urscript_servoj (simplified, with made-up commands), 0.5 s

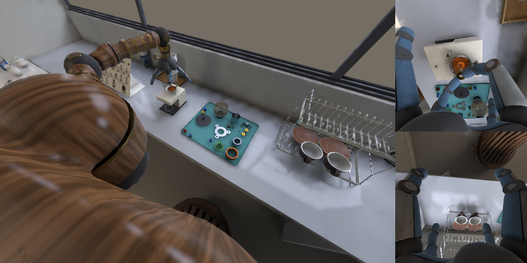R joints 102 97 -63 135 115 -104 -15, 365 -469 1303, 0 0 -100, 61 79 0, 195, tips 0 -110 179, 109 0 179, 0 109 179, -109 0 179. L joints 75 88 -91 81 88 -89 -133, 651 665 1087, 0 0 -100, 75 66 0, 15, tips 0 17 164, 131 0 169, 0 -17 164, -132 0 168. Torso joints 419. Base. Camera 94 42 1653, 47 33 -82, 57 -82 0
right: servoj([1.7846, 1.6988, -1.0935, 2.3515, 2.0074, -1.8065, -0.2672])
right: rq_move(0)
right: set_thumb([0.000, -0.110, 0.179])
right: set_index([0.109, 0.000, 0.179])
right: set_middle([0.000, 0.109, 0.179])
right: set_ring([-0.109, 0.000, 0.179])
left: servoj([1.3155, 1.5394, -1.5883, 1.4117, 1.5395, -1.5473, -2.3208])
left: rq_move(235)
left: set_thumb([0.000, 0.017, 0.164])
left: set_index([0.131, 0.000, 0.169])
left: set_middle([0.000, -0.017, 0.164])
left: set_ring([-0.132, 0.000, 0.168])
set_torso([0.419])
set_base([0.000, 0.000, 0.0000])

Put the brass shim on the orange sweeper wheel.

left: servoj([1.3162, 1.5281, -1.5934, 1.4120, 1.5294, -1.5404, -2.3208])
left: rq_move(255)
left: set_thumb([0.000, 0.014, 0.162])
left: set_index([0.131, 0.000, 0.168])
left: set_middle([0.000, -0.012, 0.161])
set_base([0.000, 0.000, -0.0001])
